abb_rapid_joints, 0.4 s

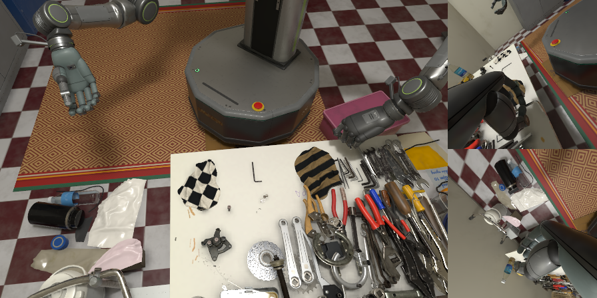R joints 22 10 96 51 -80 134, 692 -113 256, 50 87 0, 0 0 -100, 18, tips 18 38 148, 25 74 149, 5 73 149, -15 75 145, -33 77 130. L joints -46 52 109 88 -35 -68, 159 498 50, -1 0 -100, -75 66 0, 0, tips 21 -47 128, 26 -62 130, 8 -54 75, -12 -52 67, -26 -50 61. Torso joints 392. Camera 807 519 830, -40 -34 -85, -64 77 -1
T_ROB_R: MoveAbsJ [21.6,9.7,95.7,50.9,-80.0,134.0], vmax, fine, tool0;
T_ROB_R: g_MoveTo 18.2;
T_ROB_R: Set_thumb [18.1,37.6,148.2];
T_ROB_R: Set_index [24.9,73.7,148.8];
T_ROB_R: Set_middle [4.8,73.4,149.3];
T_ROB_R: Set_ring [-14.8,74.6,144.8];
T_ROB_R: Set_little [-32.9,76.7,129.9];
T_ROB_L: MoveAbsJ [-46.3,51.6,109.3,87.6,-35.4,-68.1], vmax, fine, tool0;
T_ROB_L: g_MoveTo 0.0;
T_ROB_L: Set_thumb [21.5,-46.5,127.8];
T_ROB_L: Set_index [25.7,-61.8,129.6];
T_ROB_L: Set_middle [8.1,-53.9,74.7];
T_ROB_L: Set_ring [-12.1,-51.6,66.6];
T_ROB_L: Set_little [-26.3,-49.5,60.5];
Set_torso [391.9];

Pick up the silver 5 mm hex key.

T_ROB_R: Set_ring [-14.8,74.5,144.9];
T_ROB_R: Set_little [-32.7,77.3,129.9];
T_ROB_L: MoveAbsJ [-42.5,57.9,116.7,81.2,-34.7,-51.4], vmax, fine, tool0;
T_ROB_L: Set_thumb [22.5,-56.6,122.5];
T_ROB_L: Set_index [24.7,-52.0,123.3];
T_ROB_L: Set_middle [8.1,-53.9,74.6];
T_ROB_L: Set_ring [-12.2,-51.9,66.4];
T_ROB_L: Set_little [-25.8,-49.5,60.5];
